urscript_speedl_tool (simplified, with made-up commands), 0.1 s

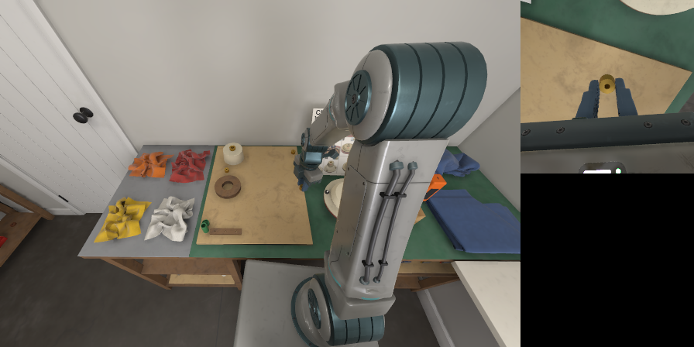R 162 591 433, 0 100 0, 37 0 -93, 21. Base. Camera 716, 0 77 64, 100 0 0

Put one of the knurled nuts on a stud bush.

speedl(in_tool([0.204, 0.055, -0.023, 0.00, 0.00, 0.00]), a=5)
rq_move(216)
set_base([0.000, 0.000, 0.00])
